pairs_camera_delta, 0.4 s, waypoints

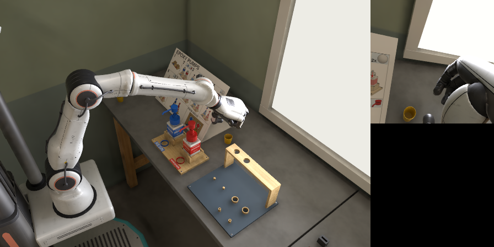R 186 -8 1414, -1 56 83, 99 -12 9, 27, tips 24 33 155, 23 100 156, 9 62 105, -14 57 94, -30 55 84. Base. Camera 1942, -1 -73 -68

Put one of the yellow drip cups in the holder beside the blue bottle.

position x=+17 y=+56 z=+102 rotation rx=+3.8 ry=-13.7 rz=-11.7 grip=+1 thumb thumb_x=+0 thumb_y=+0 thumb_z=+0 index index_x=-1 index_y=+0 index_z=+0 middle middle_x=+0 middle_y=+0 middle_z=+0 ring ring_x=+0 ring_y=+0 ring_z=+0 little little_x=+0 little_y=+0 little_z=+0 | base forward=+0 left=+0 turn_left=+0.0
